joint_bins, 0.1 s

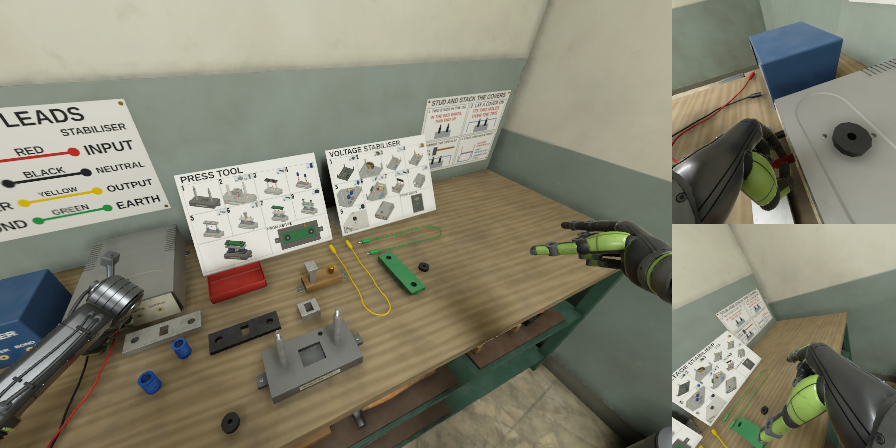R joints 58 91 -53 131 41 -48 132, 493 -330 314, 66 56 -50, 65 -76 0, 72, tips 15 -12 123, 15 106 124, 6 43 74, -10 40 66, -21 39 60. L joints 10 55 -11 97 18 -99 137, 420 555 25, 41 12 -91, 50 -86 10, 1, tips 17 -35 106, 18 -57 109, 7 -45 63, -10 -43 56, -22 -42 51. Torso joints 467. Base. Camera 108 8 601, 80 7 -59, 9 -100 0

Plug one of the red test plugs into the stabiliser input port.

128 128 128 128 128 128 128 189 128 128 128 128 128 128 128 128 128 128 128 128 128 128 128 127 128 129 128 128 128 128 0 128 128 128 128 128 128 128 128 128 128 128 128 128 128 128 128 128 128 128
